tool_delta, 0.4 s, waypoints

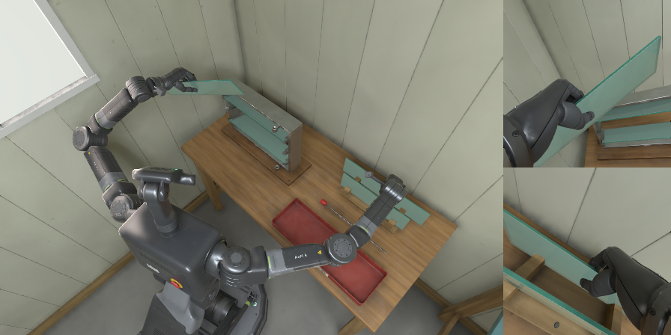R 430 1193 645, -12 98 13, 66 -2 75, 0, tips 16 39 123, 21 55 125, 5 54 124, -12 52 122, -28 51 110. L -304 805 929, 55 81 19, -44 48 -76, 0, tips 15 -38 124, 19 -54 125, 3 -50 125, -12 -48 120, -27 -48 109. Base. Camera 1260, -9 83 55, 99 10 0

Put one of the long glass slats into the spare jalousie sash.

R502500488500500500501t503522490i499485494m500494497r500495497l500500500 L501500499t500470486i501517492m502509495r500503499l500500500 B500500500
